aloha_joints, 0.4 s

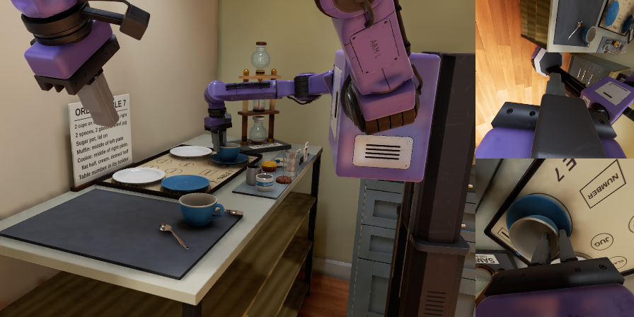R joints 61 68 115 69 -70 -107 76, 509 -559 73, -7 -8 -99, 68 72 -11, 20. L joints 161 46 -5 66 32 -124 10, 458 481 368, -7 -53 -85, -22 -82 53, 0. Torso joints 738. Base. Camera 201 1000 464, 15 -95 -26, -99 -16 2
[2.804, 0.803, -0.087, 1.152, 0.551, -2.167, 0.178, 0.00, 1.062, 1.189, 2.009, 1.197, -1.218, -1.861, 1.329, 0.21, 0.738, 0.000, 0.000, 0.000]

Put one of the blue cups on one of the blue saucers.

[2.804, 0.803, -0.087, 1.152, 0.551, -2.168, 0.178, 0.00, 1.139, 1.257, 1.980, 1.444, -1.135, -1.960, 1.502, 0.21, 0.738, 0.000, 0.000, 0.000]
